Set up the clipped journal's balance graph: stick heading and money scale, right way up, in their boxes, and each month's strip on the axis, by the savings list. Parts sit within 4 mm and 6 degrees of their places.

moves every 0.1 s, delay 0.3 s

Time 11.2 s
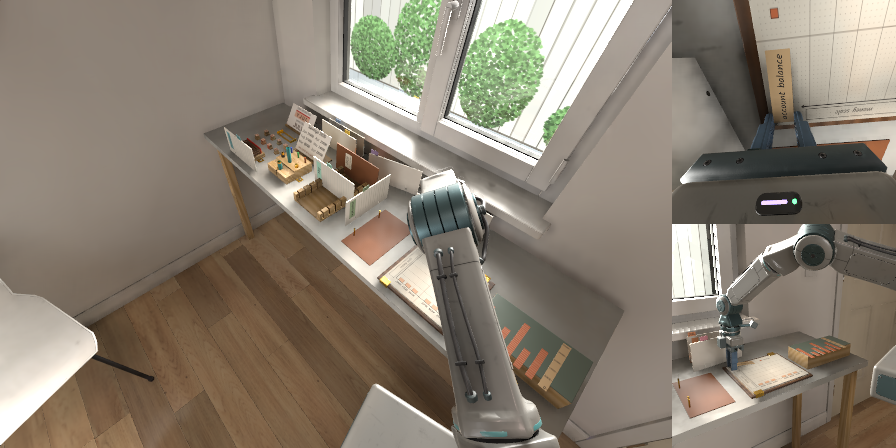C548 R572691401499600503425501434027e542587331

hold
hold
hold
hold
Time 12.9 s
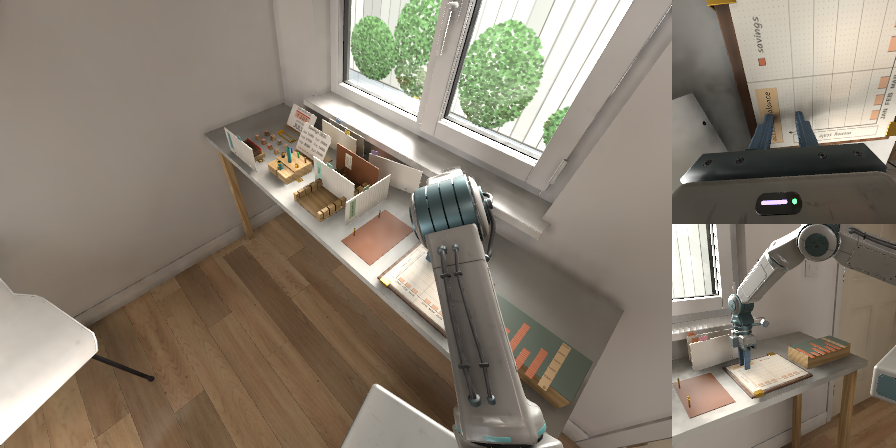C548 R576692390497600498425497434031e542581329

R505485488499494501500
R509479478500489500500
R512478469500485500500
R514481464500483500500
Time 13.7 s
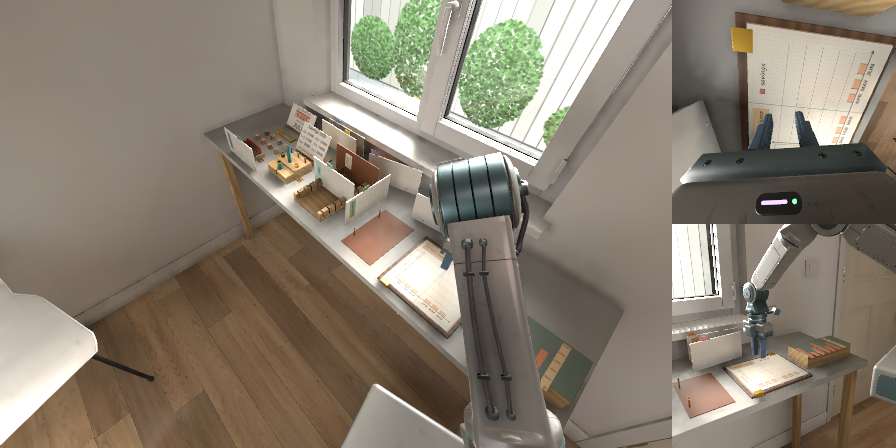C548 R581681375498600497443496418031e544567322

R515496462500482500500
R515496463500482500500
R514496463500482500500
R515495462500482500500
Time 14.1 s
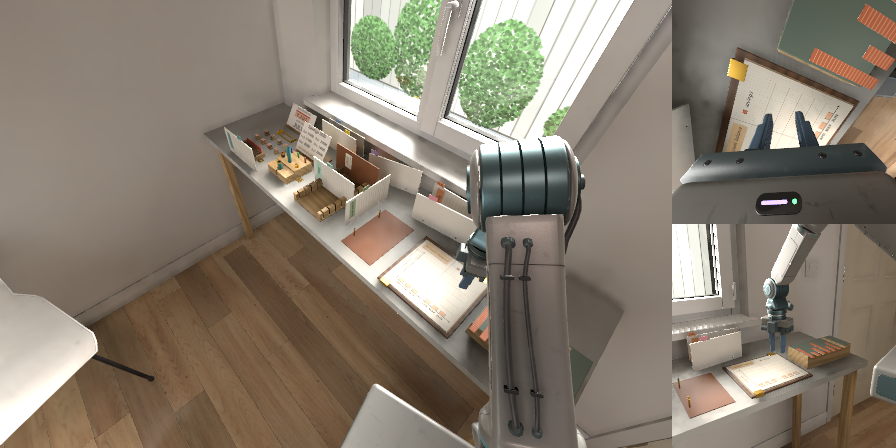C548 R588679358499600498468498405031e550556315

R515496462500482500500
R515496463500482500500
R515496463500482500500
R514496463500482500500
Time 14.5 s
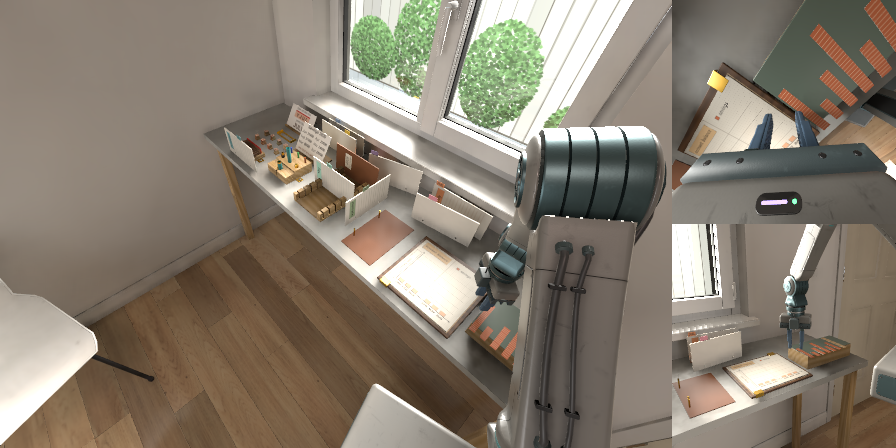C548 R594677342500600498494498400031e558548307

R515496463500482500500
R515496462501482500500
R515496462501482500500
R515495462500482500500
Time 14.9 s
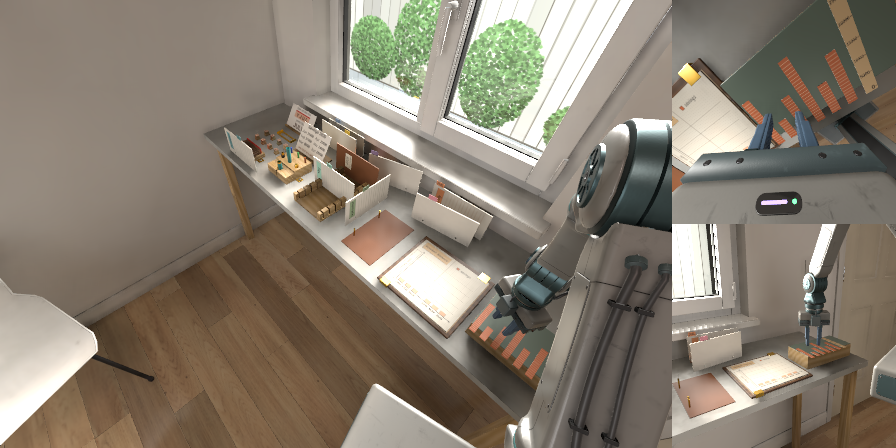C548 R600676326500600499522499402031e567541298

R514496463500482500500
R514497464500482500500
R513501466500484500500
R512506471500486500500
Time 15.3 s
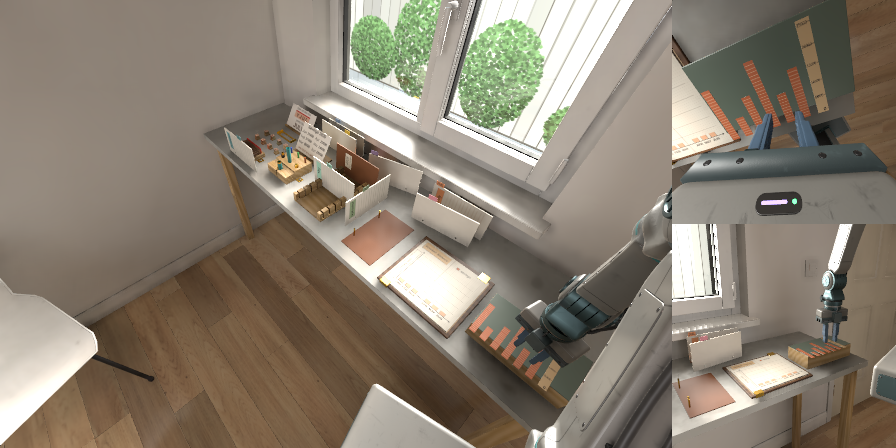C548 R606674309500600500548500412031e575536287

R507513483500492501500
R502516494
R500511500
R500503500499500499500
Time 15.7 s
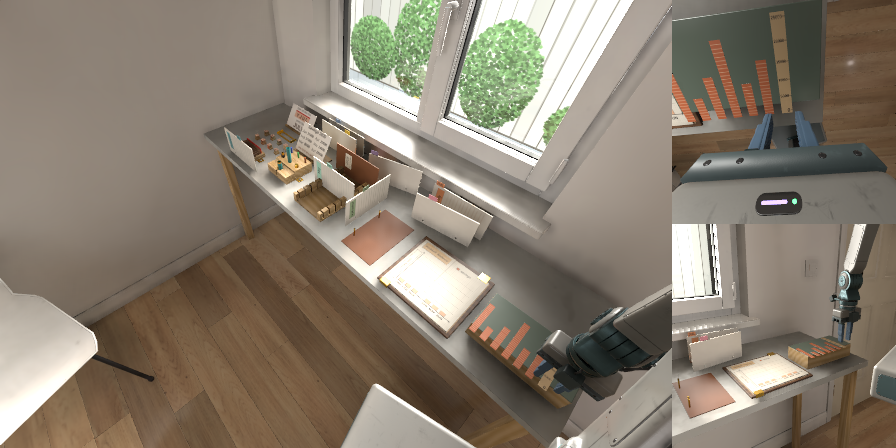C548 R611675296500600500566500425031e583534278

hold
R500500500500500500500
R500500500
hold
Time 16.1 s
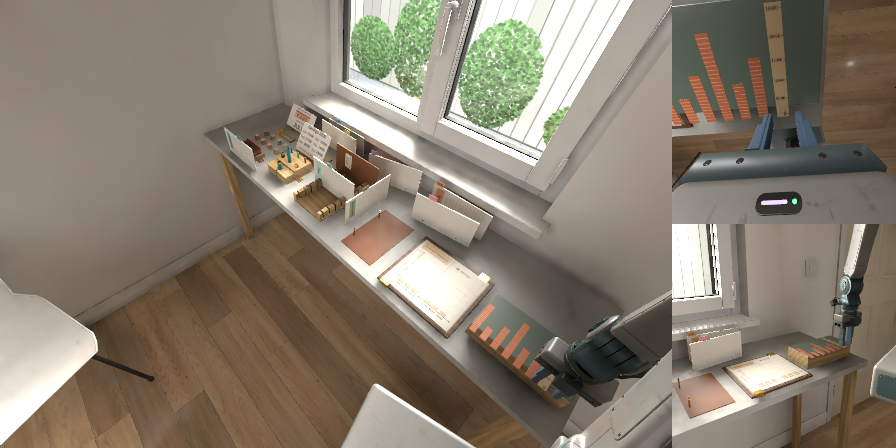C548 R611679295500600500567500426031e588537280

hold
hold
hold
R500500500500500500490
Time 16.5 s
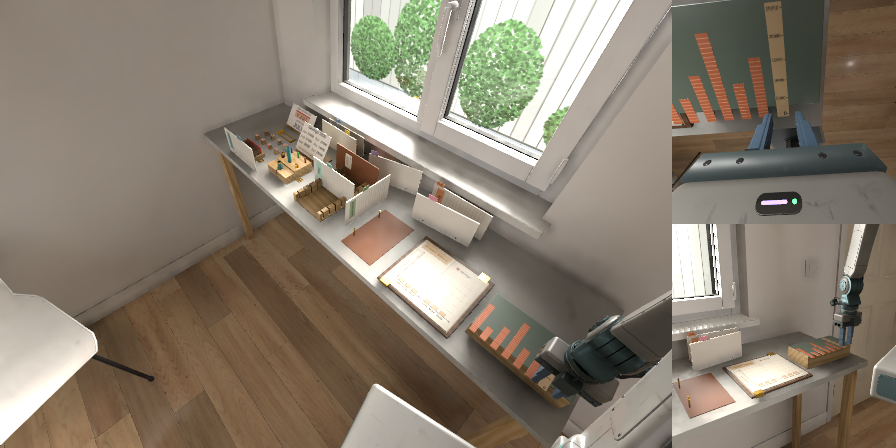C548 R611679295500600500567500426031e588537280

hold
hold
hold
R500501500
R500504500
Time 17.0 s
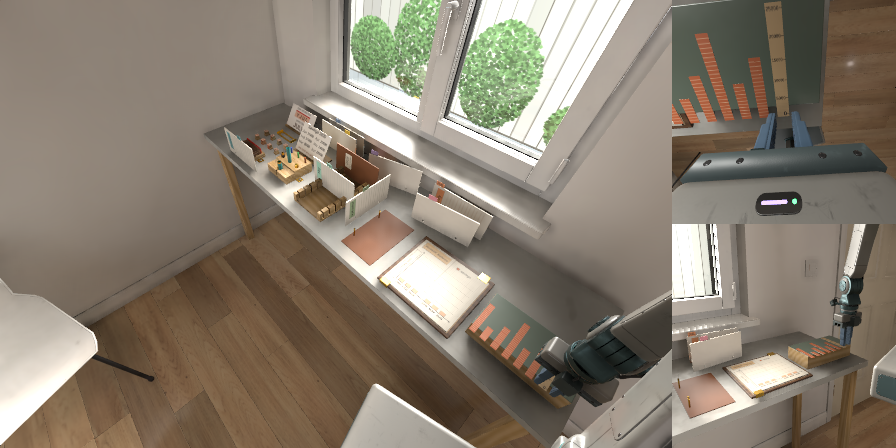C548 R611679295500600500567500425021e588537280

R500505500
R499506500
R499507500
R500508500
R500507500
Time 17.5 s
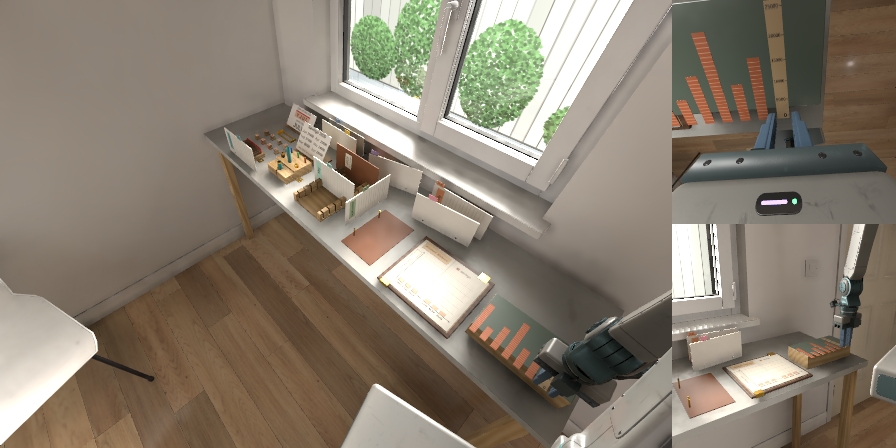C548 R611680295500600500567500425021e589538281

R500504500
hold
hold
hold
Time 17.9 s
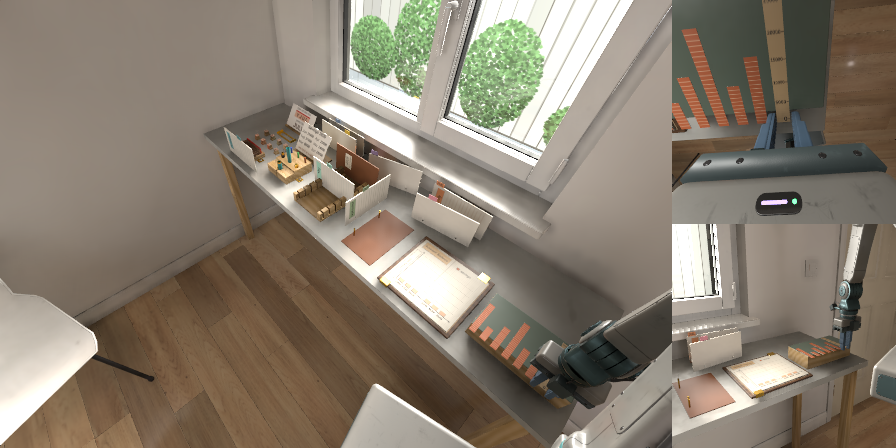C548 R611684295500600500567500426021e591540282

R500500500500500500493
hold
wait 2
R500499500
R500497500
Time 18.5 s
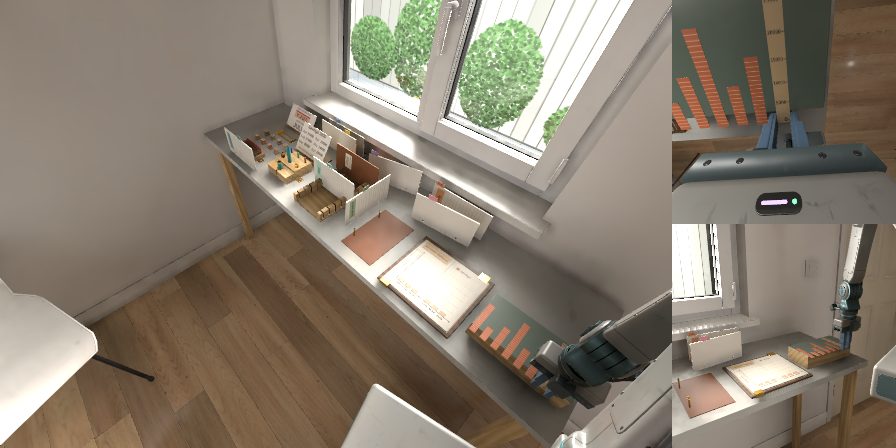C548 R611684295500600500567500426017e592540282

R500496500
R500497500
R500498500
R500498500
R500497500
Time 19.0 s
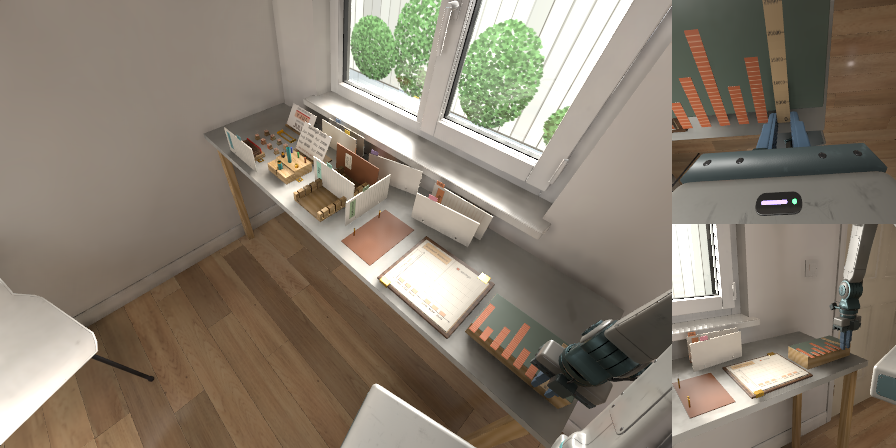C548 R611683295500600500567500426017e591540282

R500495500
R501488501
R502477502
R498472507
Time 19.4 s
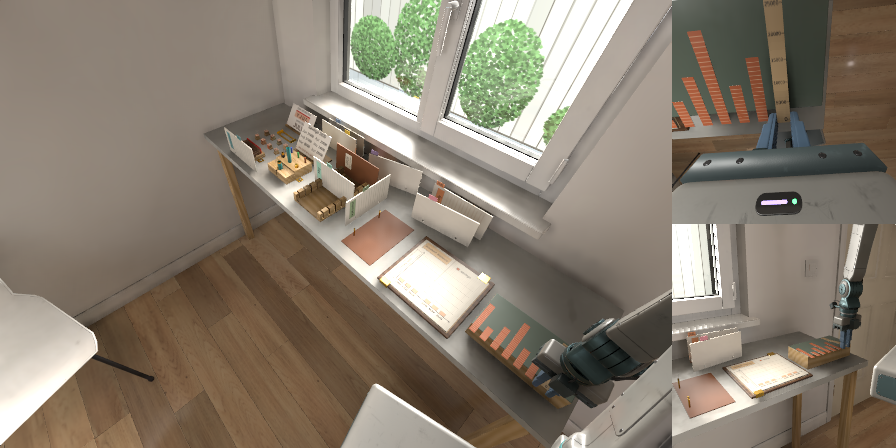C548 R611682295500600500567500426017e590539281

R489475516
R480483526
R472492534
R468498538
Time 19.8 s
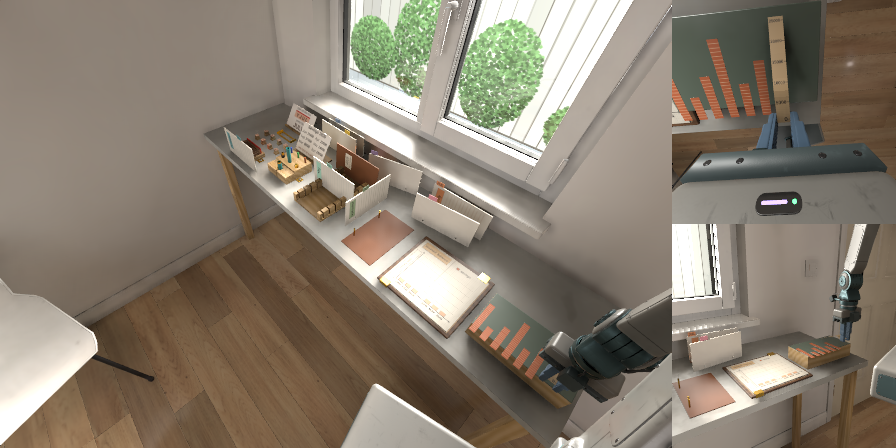C548 R612675296500600500567500425017e583534277

R467501539
R467501539
R467501538
R466502538
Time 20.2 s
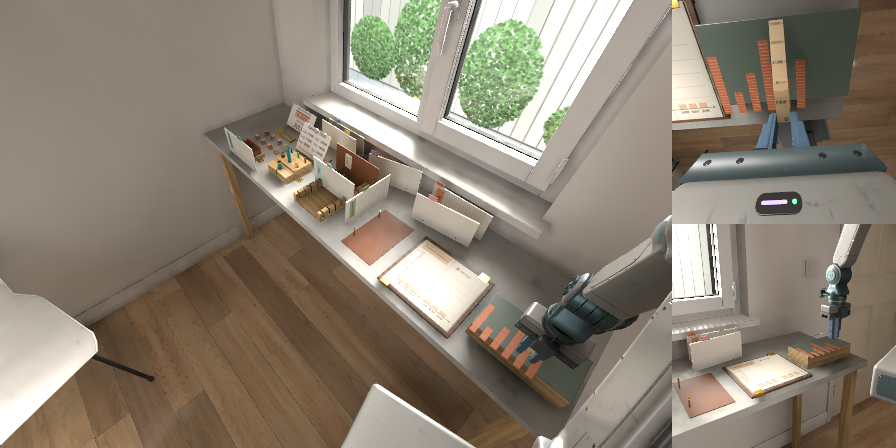C548 R600669310500600500567500425017e572532281

R467504538
R467505538
R467505538
R467505538
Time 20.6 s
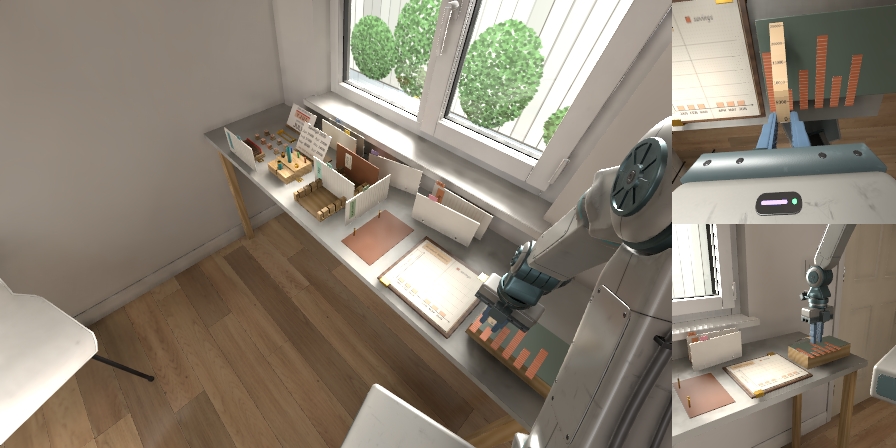C548 R586669327500600500567500425017e563535290

R468506538e477515521
R468507538
R468508538
R469508536
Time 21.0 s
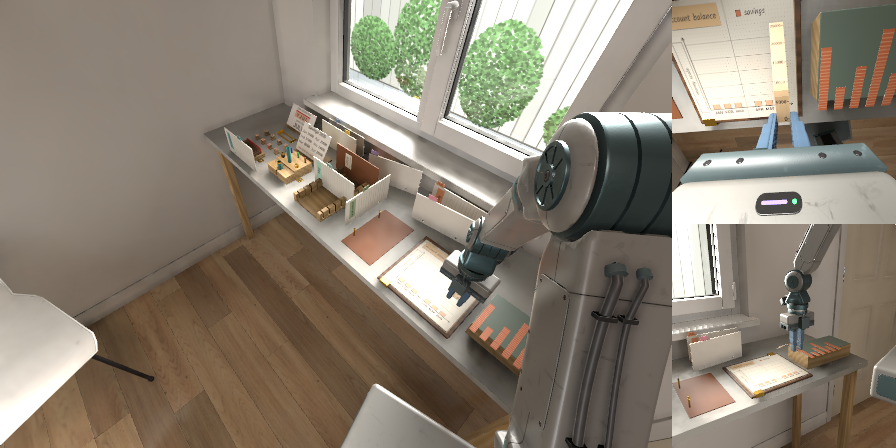C548 R572671344500600500567500425017e555540298

R471508534
R474508530501501500500
R478508525
R482507521
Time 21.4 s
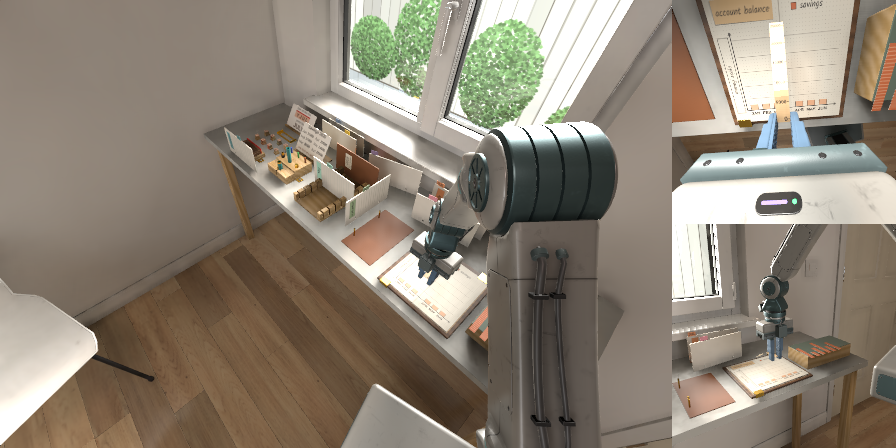C548 R558675360500600499567500425017e545547307

R484507519
R488506514
R494503507
hold
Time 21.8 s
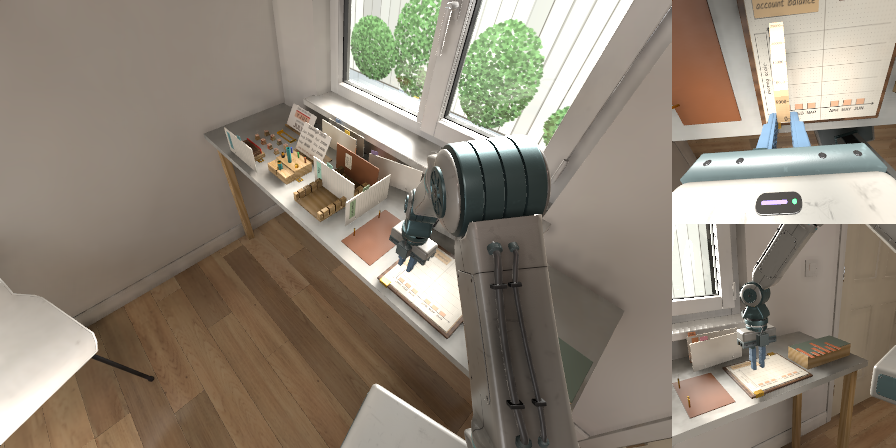C548 R548678372500600500566500425017e539555313

hold
hold
hold
R499508498
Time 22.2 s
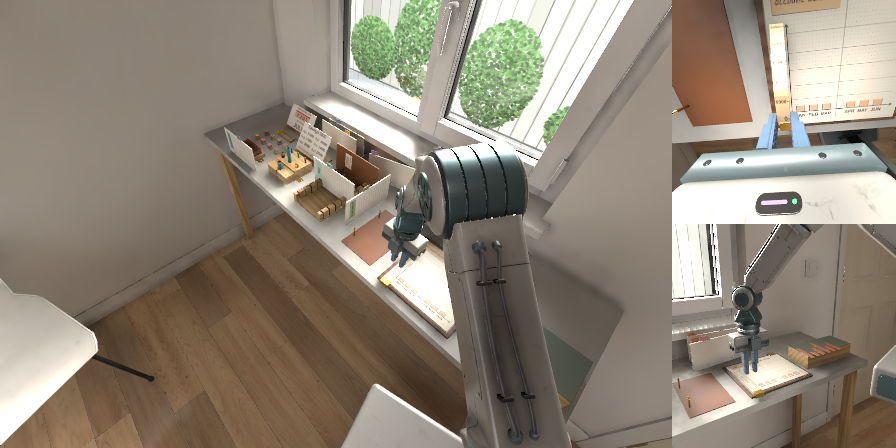C548 R545680376500600500566500425017e537558315

R497517496
R495522494
R493521493
R494518494
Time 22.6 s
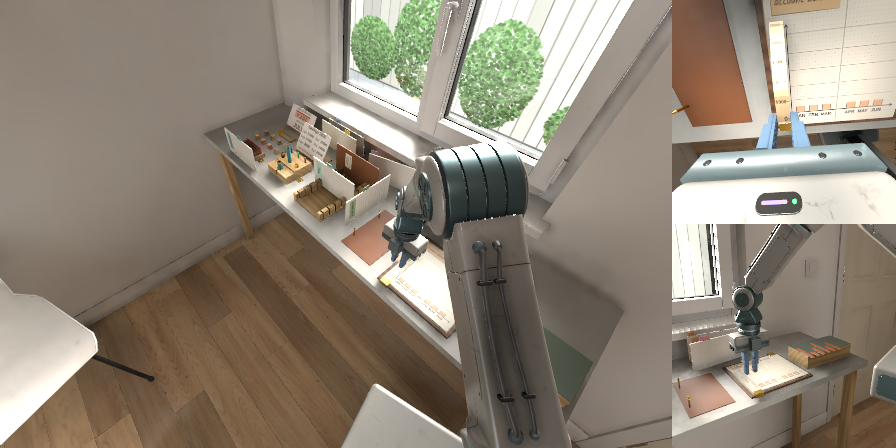C548 R545681376500600500566500425017e537558316

R497513497
R499507499
hold
hold
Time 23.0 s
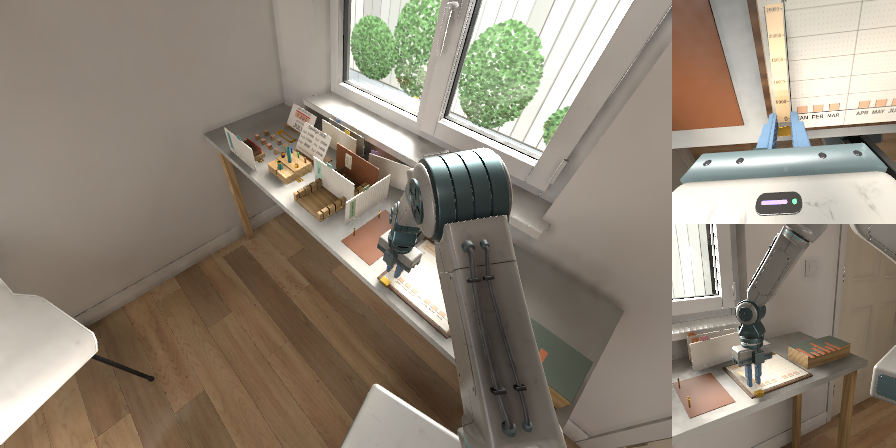C548 R542690373500600500566500425017e536562319

hold
hold
R501499500499499500504
hold
R500500500500500500500
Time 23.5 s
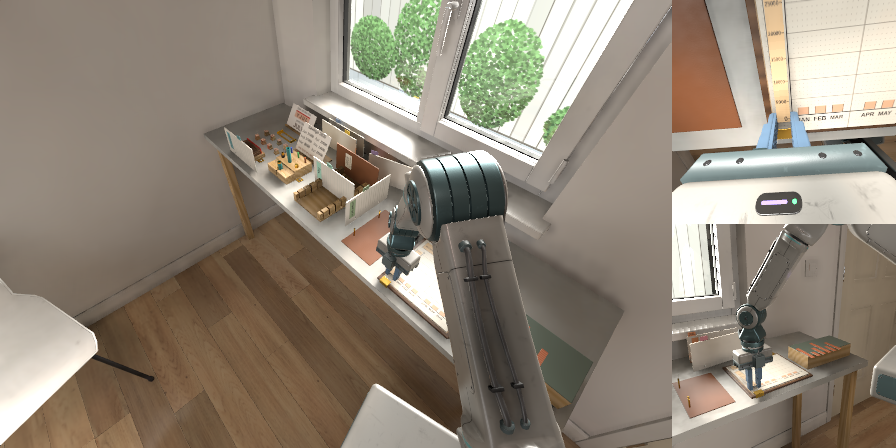C548 R542692373500600500566500425017e536564319

hold
R500498500
R502496501
R510494505499500500500
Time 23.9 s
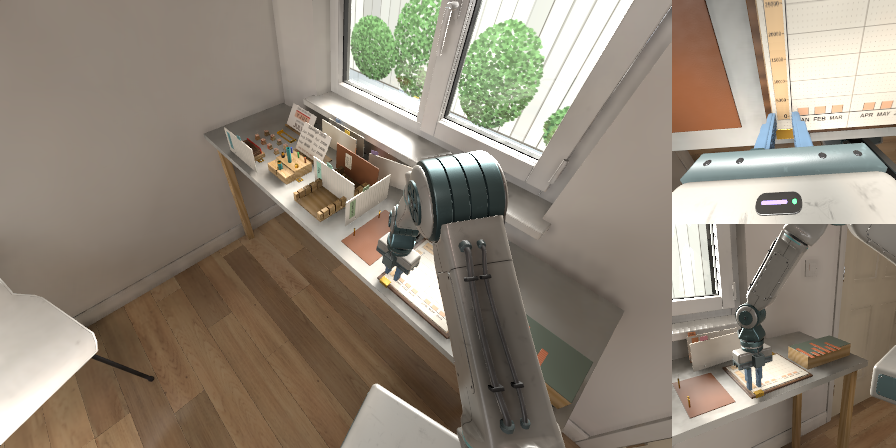C548 R542692373500600500567500425021e536564319

R523495512498500499500
R531498517
R530501516499500498500
R522503512499500498500
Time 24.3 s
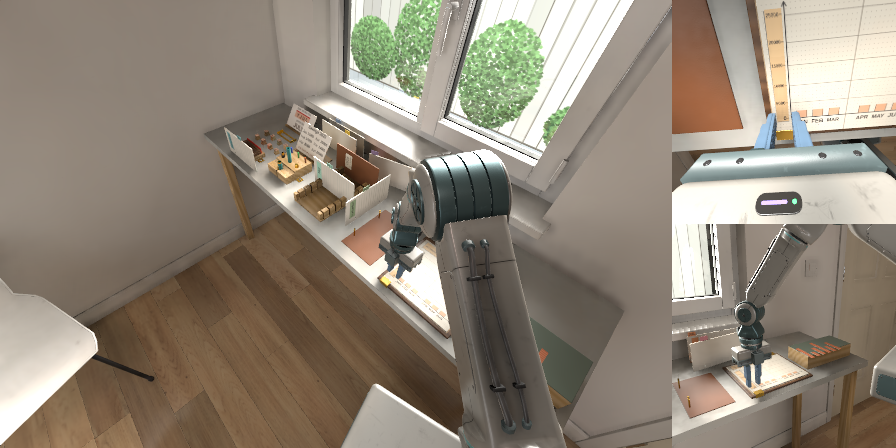C548 R545690375500600499566499425021e537563319

R511505507
R504506503
R501507500
R501506499
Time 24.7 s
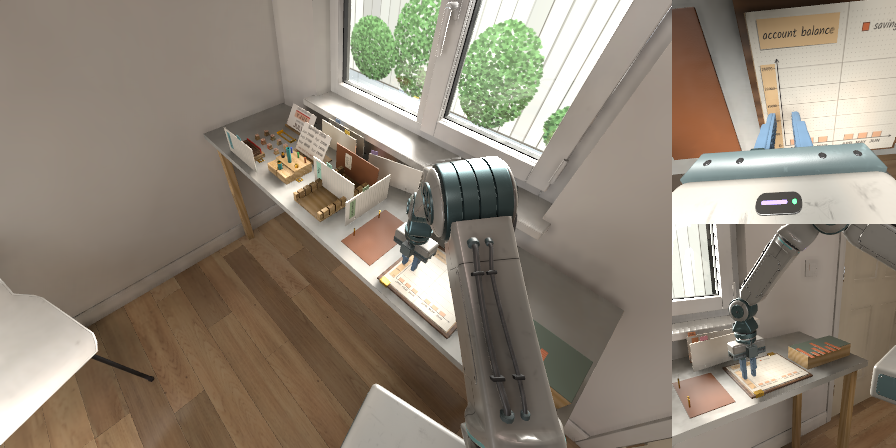C548 R556690380503600497566496425021e542568323

hold
hold
R500505499499500500500
hold
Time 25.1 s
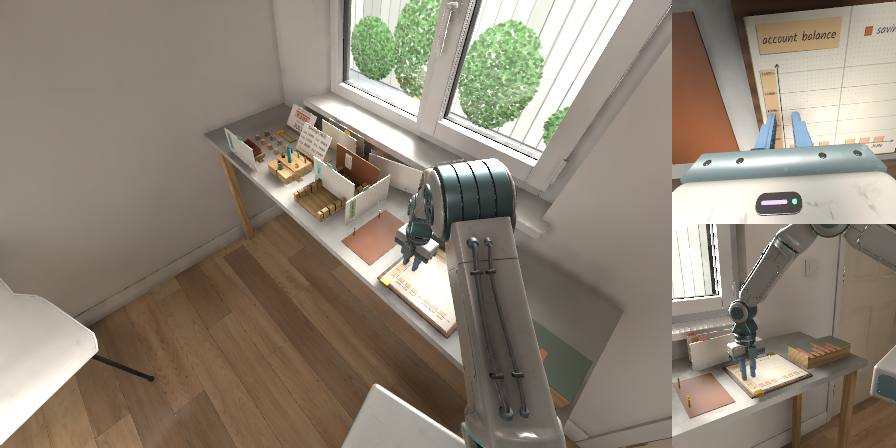C548 R557692381503600497566496425021e543569324

hold
R500499499
R501492498
R507483489
R514478478
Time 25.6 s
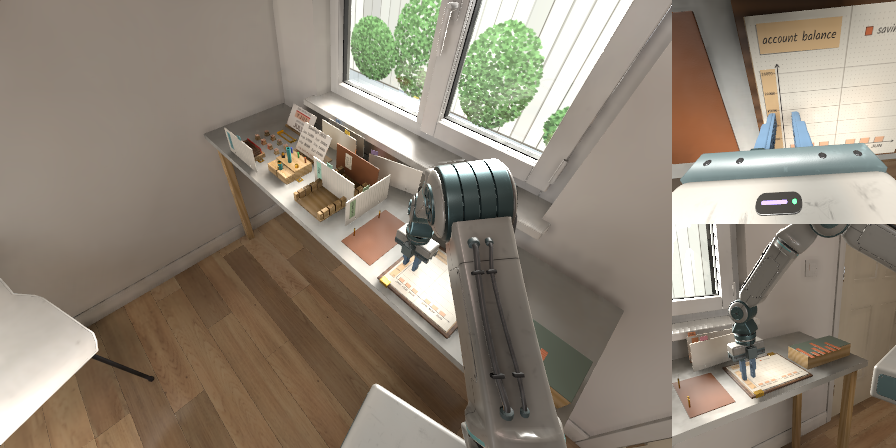C548 R557692381502600497566496425021e543569324

R521477468
R524480462501500500500
R526486458
R528491456500500501500
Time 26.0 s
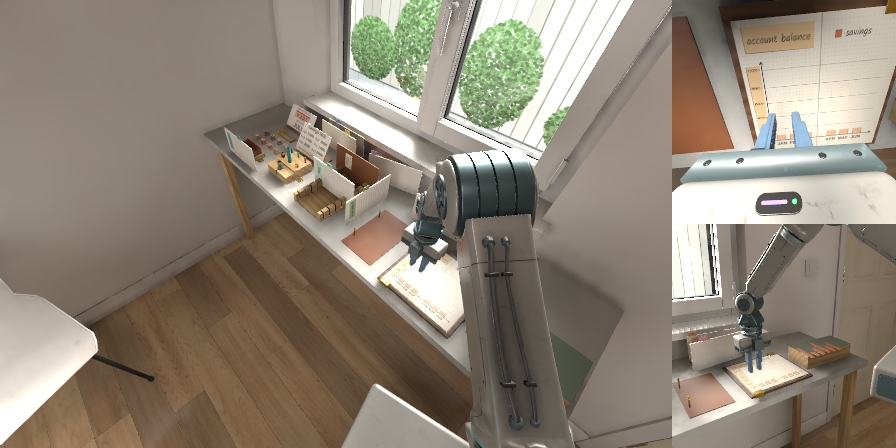C548 R560686376502600497566496425021e545563320

R529494455
R529494455
R528494455500500500500
R528495455
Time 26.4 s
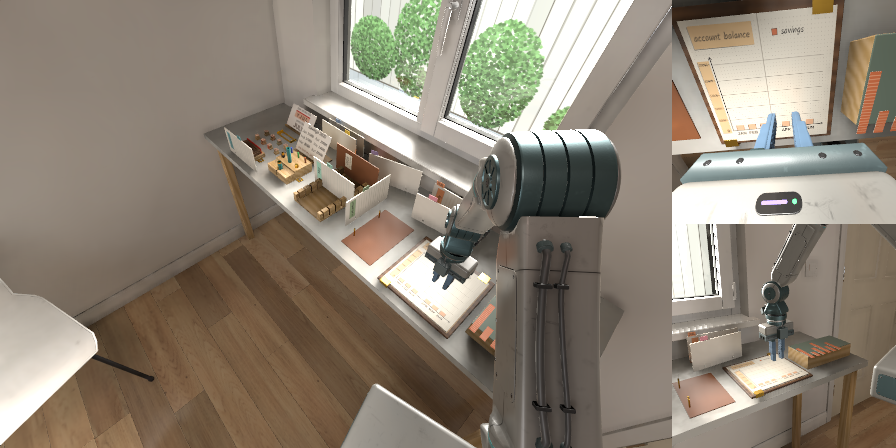C548 R572679356502600498566497425021e552550310

R529495455500500500500
R529494455500500501500
R529494455
R529494455500500500500
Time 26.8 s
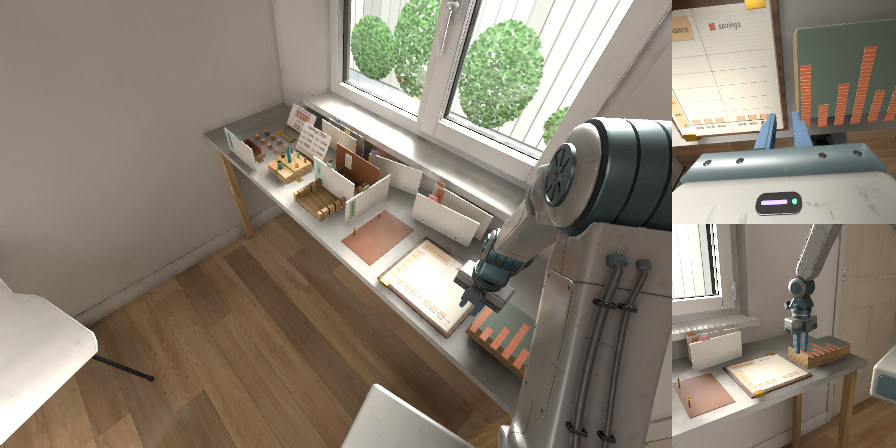C548 R584677336501600498567498425021e561542301

R528494455500500500500
R528495456
R524501462500500500500
R519506470
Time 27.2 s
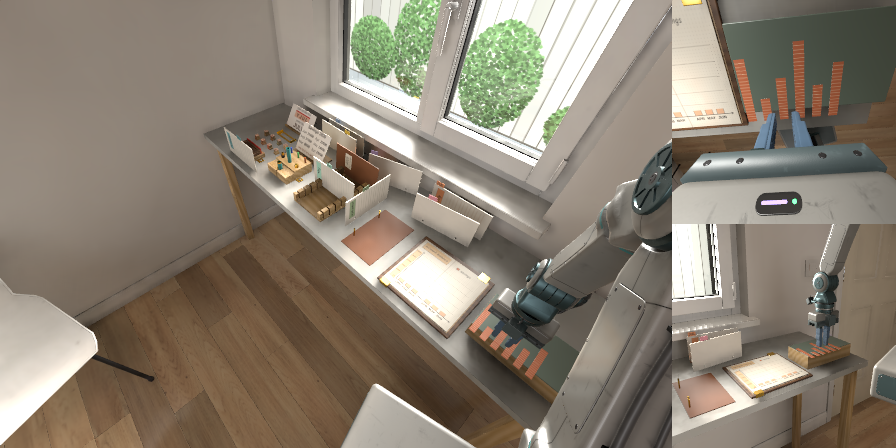C548 R595674319500600499567499425021e571537290

R511512483500500500500
R504515494
R500511500
hold
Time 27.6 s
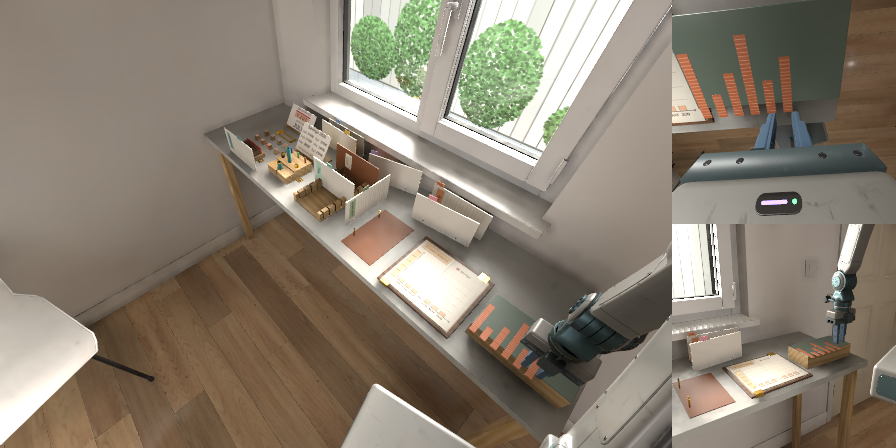C548 R605675303500600500567500425021e580534281

hold
hold
hold
hold
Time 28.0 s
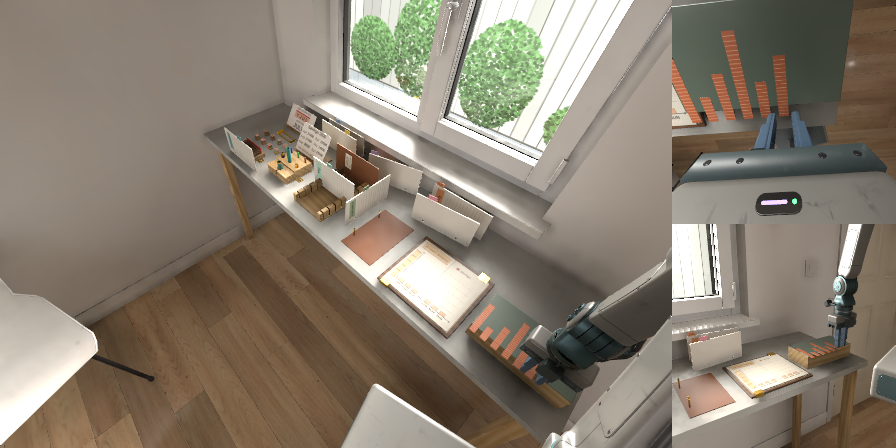C548 R606679301500600500567500426021e584537283

hold
R500500500500500500497
hold
R501502500
R501504500
R500506500
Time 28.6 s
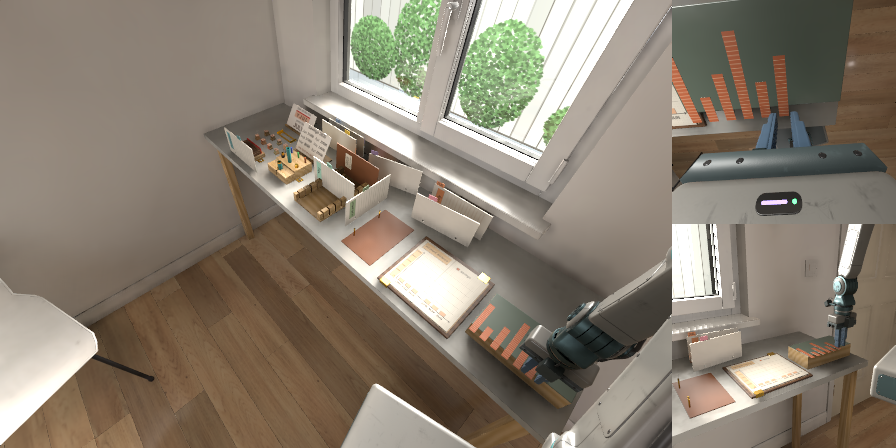C548 R606679301500600500567500426018e584537283

R500506500
R500507500
R500508500
R500508499
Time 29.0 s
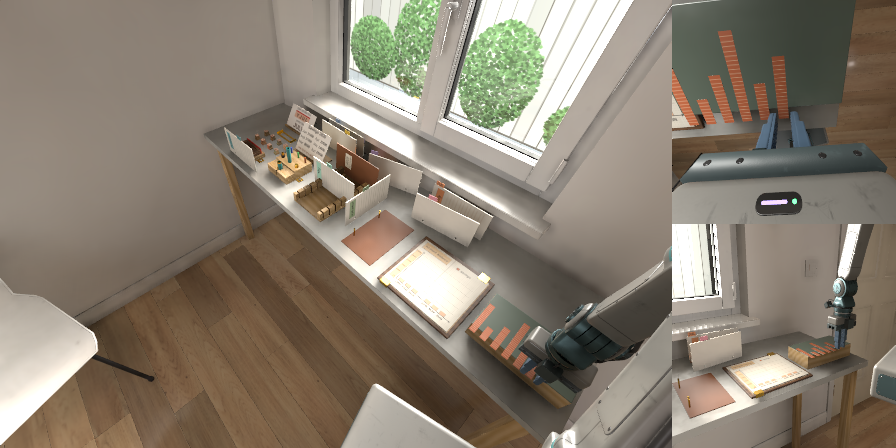C548 R606681301500600500567500426018e585538284

hold
hold
hold
R500500500500501500494
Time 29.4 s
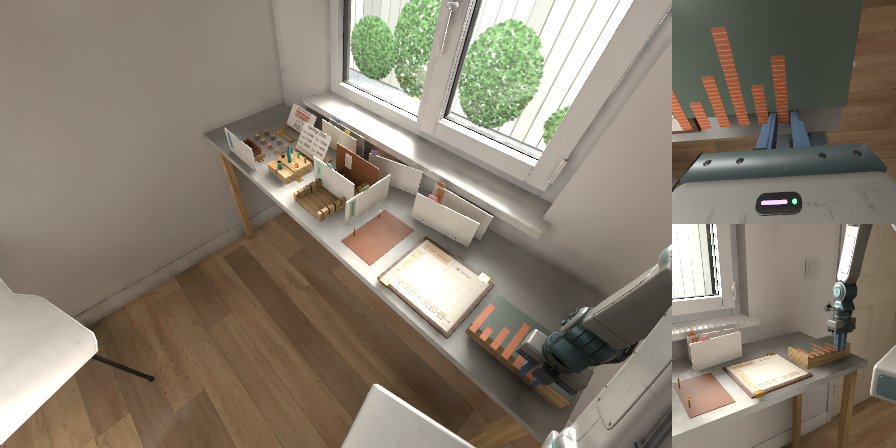C548 R606684301500600500567500426018e588540286

hold
R500500500
hold
R500499500
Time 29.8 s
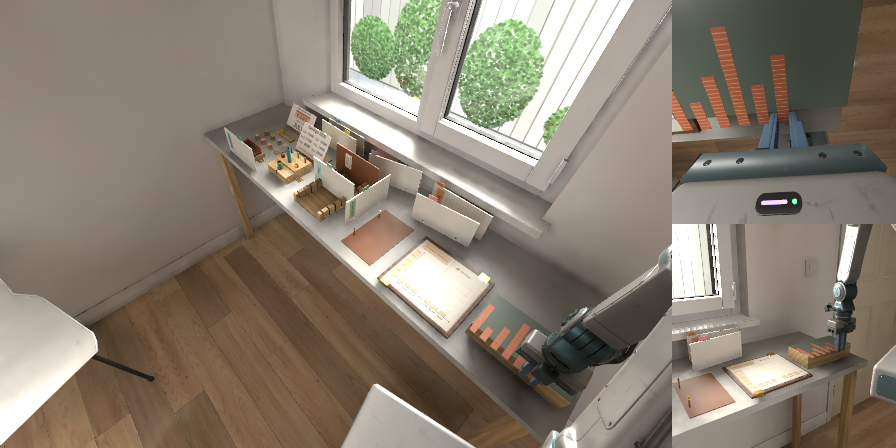C548 R606684301500600500566500425014e588540286

R500497500
R500496500
hold
R500499500
hold
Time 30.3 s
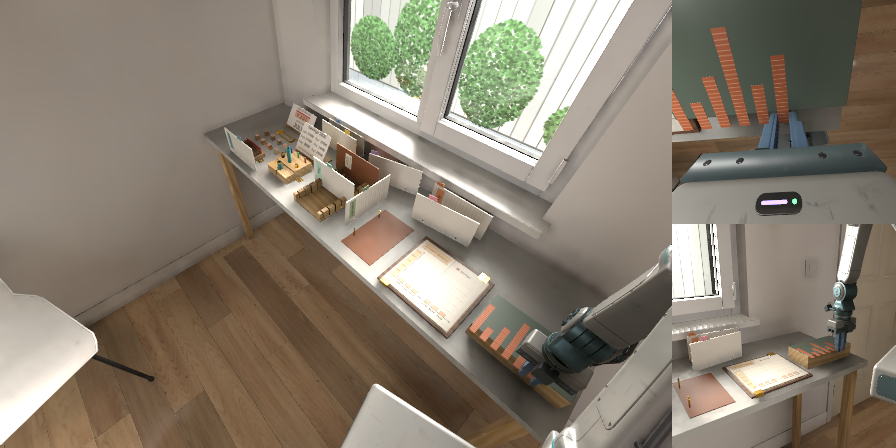C548 R606683301500600500566500425014e587540286

R500499500
hold
hold
R500499500
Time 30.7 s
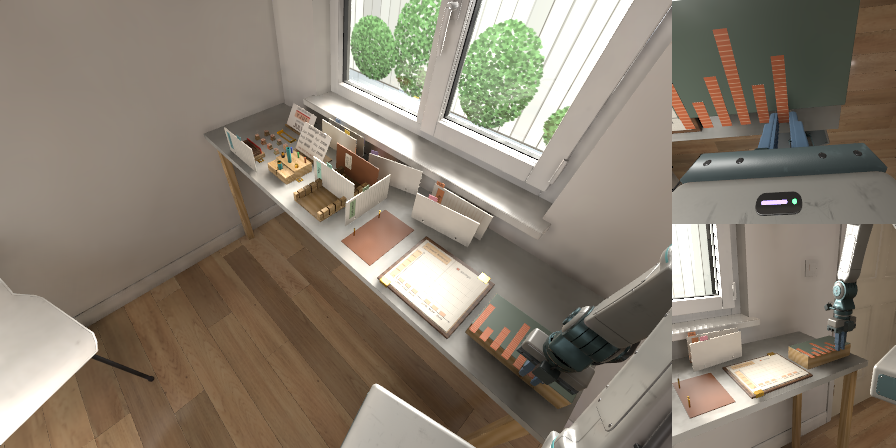C548 R606683301500600500566500425014e587540285

R500496500
R501491501
R502484502
R503475503
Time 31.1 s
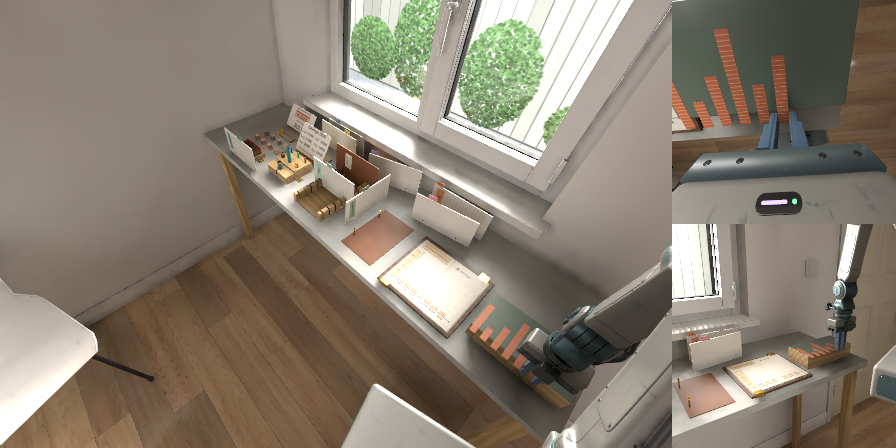C548 R606682301500600500566500425014e587539285

R499472508
R491475518
R481484528
R473493536
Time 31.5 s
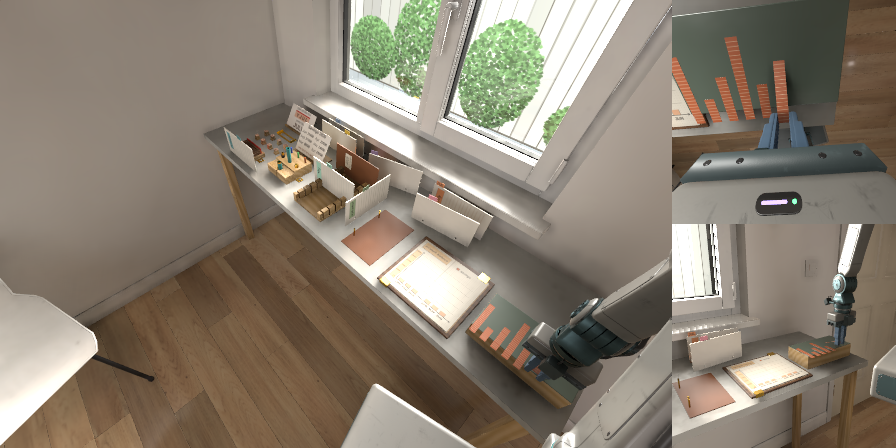C548 R607677302500600500566500425014e582535281

R469499538
R469501539
R469502539
R468503539
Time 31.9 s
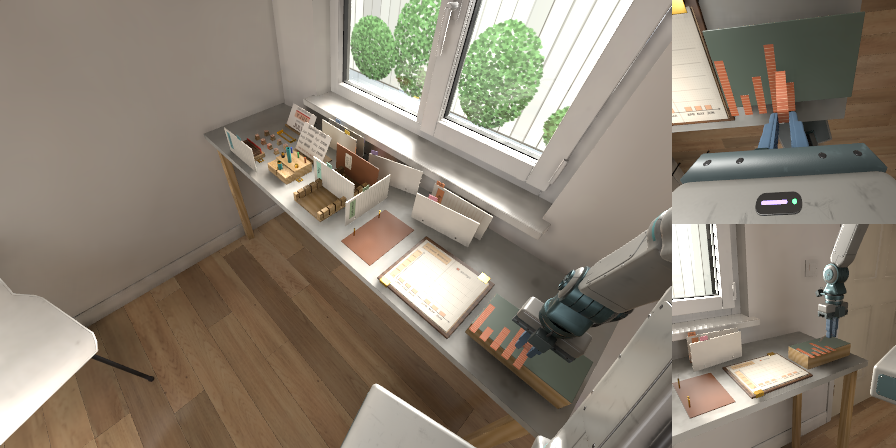C548 R600668313500600500566500425014e572532282

R468505539
R468506539
R469507539501500501500
R469508539
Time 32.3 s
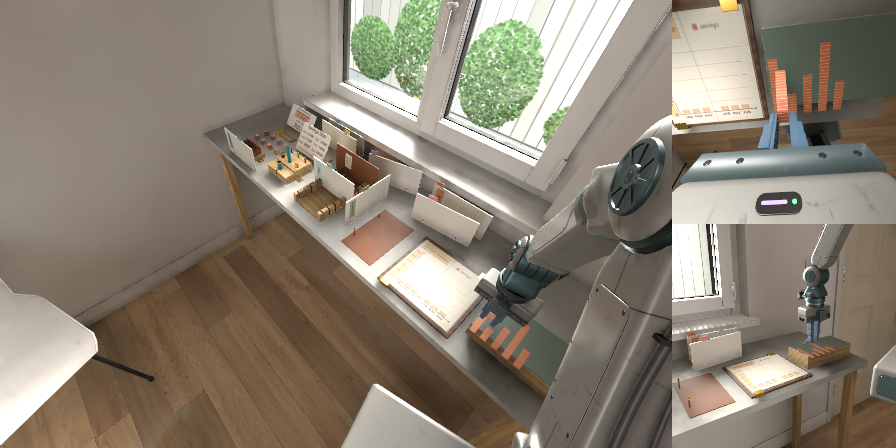C548 R587669330500600499566499425014e564535290

R470508538
R470509536
R473509533
R477509528
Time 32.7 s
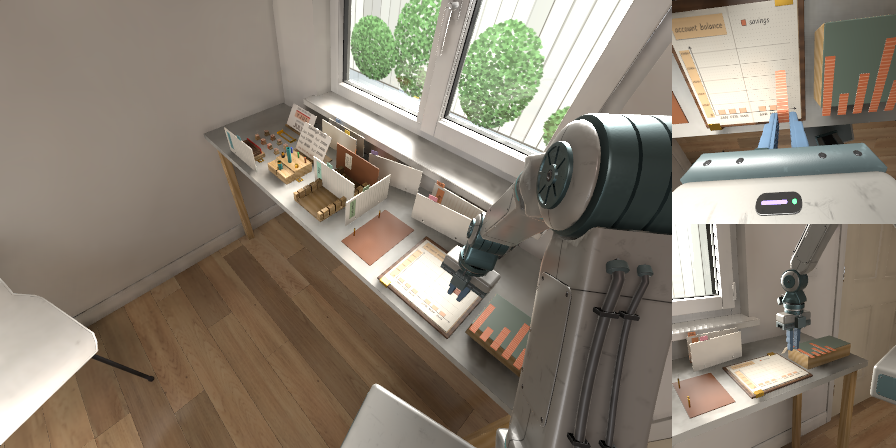C548 R573672347500600500566500425014e556541300

R481509524
R483509521e486514513
R488507515e489511509
hold
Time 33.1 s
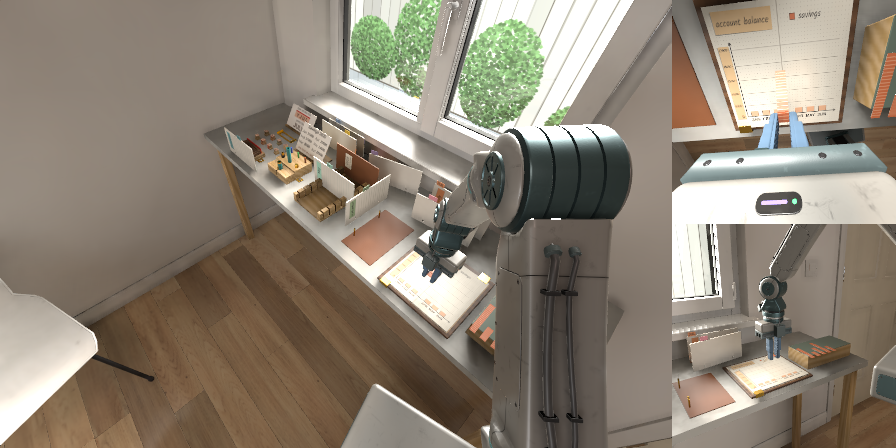C548 R562676362500600500566500425014e549548308

hold
hold
hold
hold
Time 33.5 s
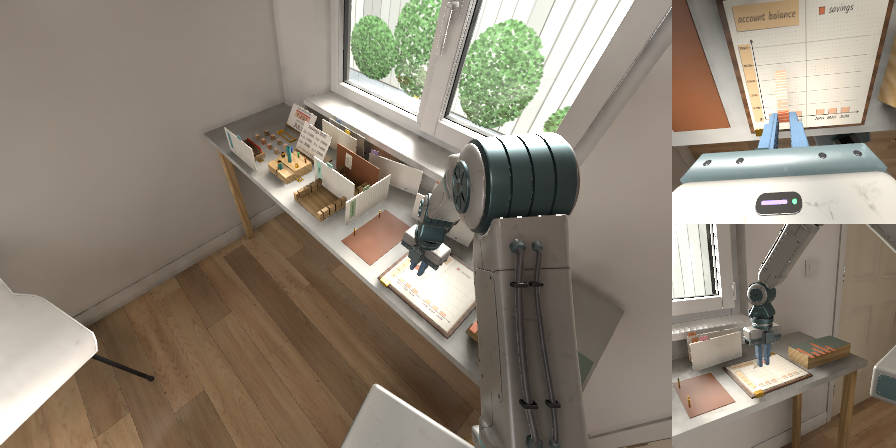C548 R557678368500600500566500425014e545553312

hold
R497509498
R494519495
R491524492
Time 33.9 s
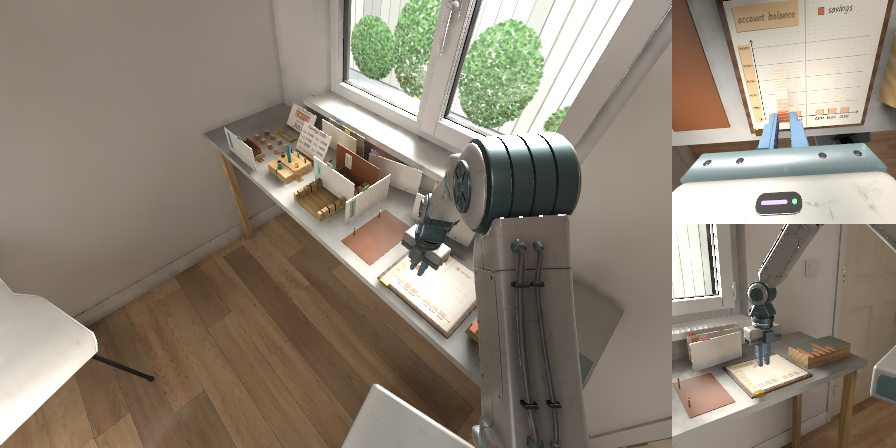C548 R556678368500600500566500425014e545552312

R490523490
R492519492
R495514496
R498507499
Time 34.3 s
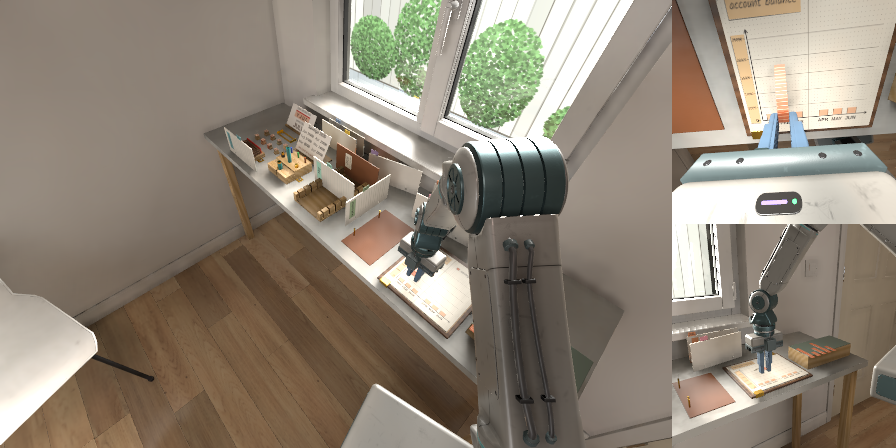C548 R554685366500600500566500425014e545555314

hold
hold
hold
R500500499
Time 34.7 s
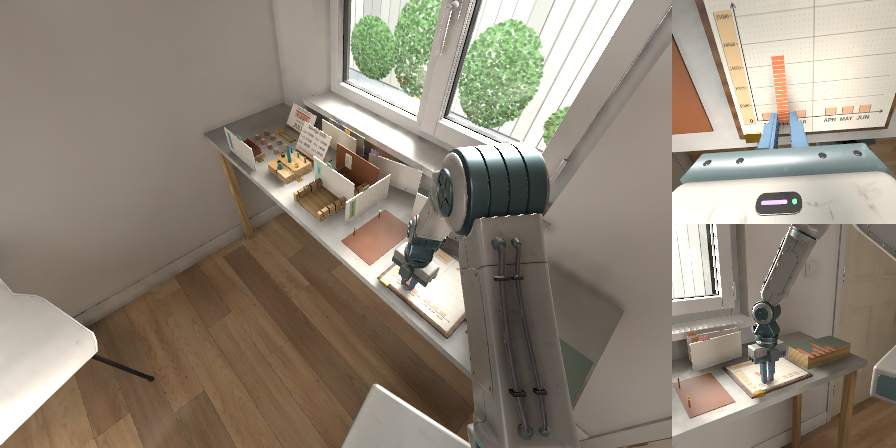C548 R552691364500600500566500425014e543559317

hold
hold
R500500500500500500504
hold
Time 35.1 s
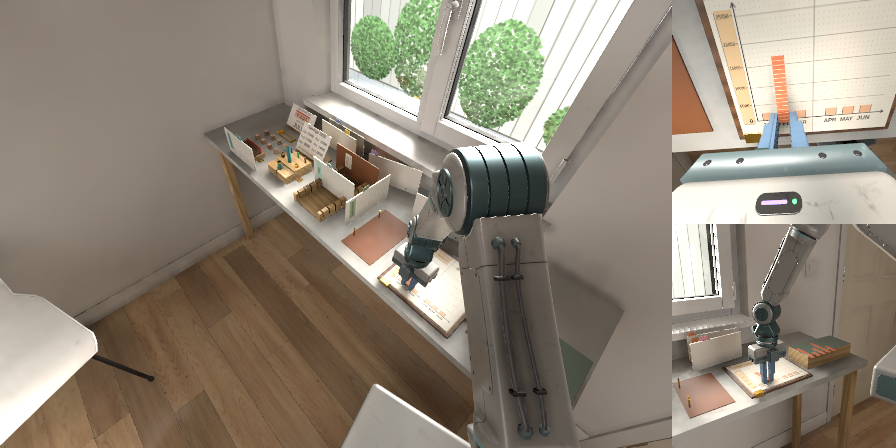C548 R552691364500600500566500425014e544559317

hold
hold
R501498500
R502496501
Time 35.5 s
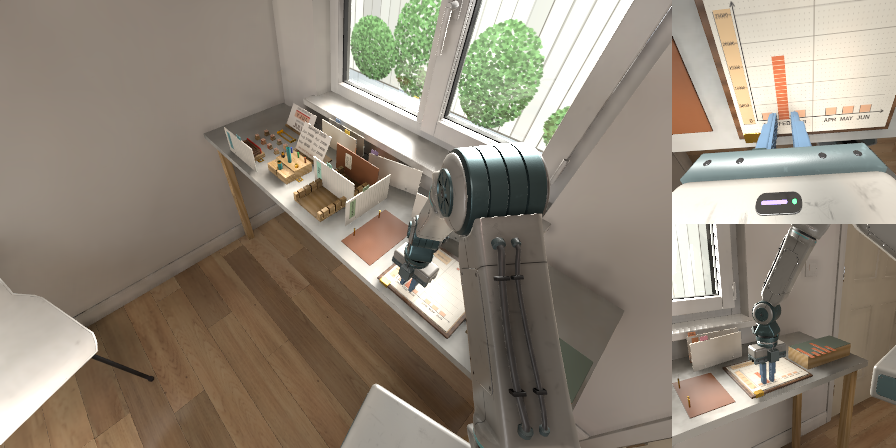C548 R552691364500600500566500425018e543559317

R510496504499500499500
R525497510497500498500
R528500512497500498500
R518503508498499498500
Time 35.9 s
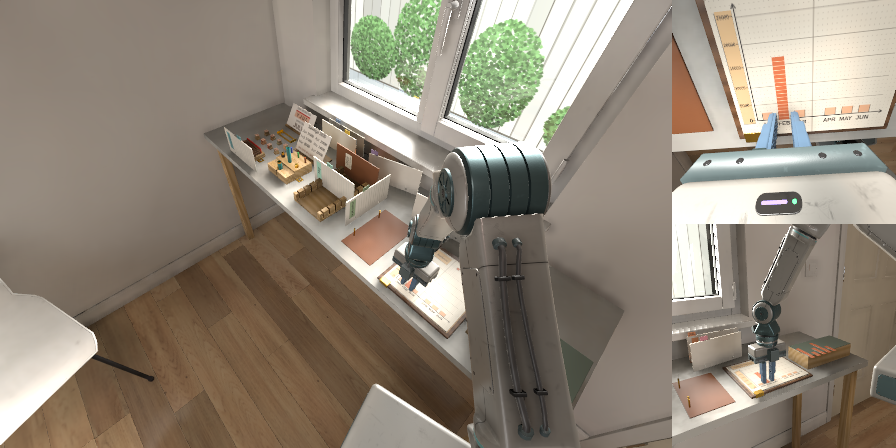C548 R552691364500600500566500425018e544558316

R506506503
R501507500
R501506500
hold
